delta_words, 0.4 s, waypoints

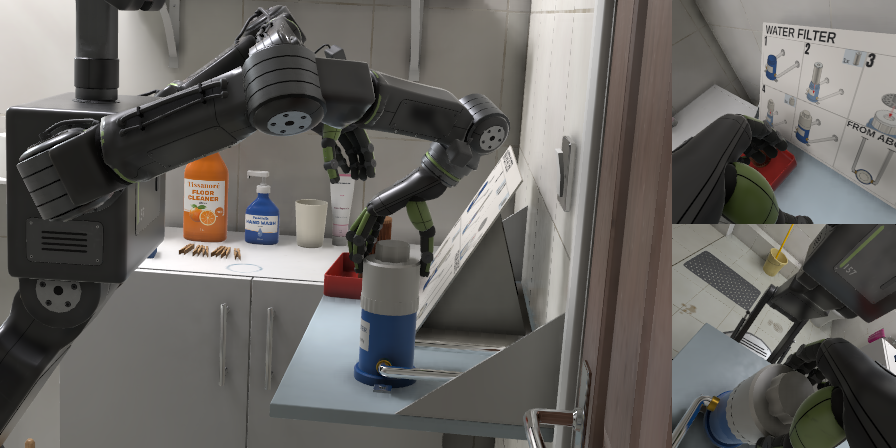R 94 338 1387, 2 100 0, -99 2 16, 70, tips 15 6 125, 21 92 125, 3 91 125, -12 87 122, -27 89 109. L 37 257 1668, 27 94 -22, -61 -1 -79, 73, tips 15 -3 124, 21 -91 126, 4 -91 126, -13 -91 121, -27 -91 109. Base. Camera 498, 1 20 98, 100 -5 0

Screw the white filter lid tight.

R left 2 down 1 near 3 cw 35 close 15t505535495i500480500m501490500r500500500l500501499 L left 1 near 1 tipaway 0 close 1t500499500i500500500m499500500r500500500l500498500 B500500500
